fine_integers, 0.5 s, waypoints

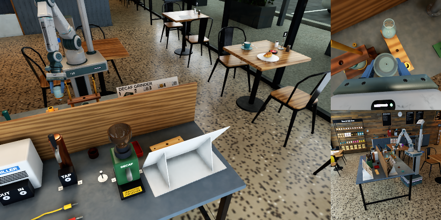R 463 -205 217, 43 -22 -87, -46 -89 0, 56. Base. Camera 1895 -177 949, -71 39 -58, 48 87 -1
46315,-20454,21729,28480,-7005,7411,5567,0,0,0

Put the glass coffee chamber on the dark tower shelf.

49831,-10671,26221,28981,-5668,7543,4565,-3,-1,-1
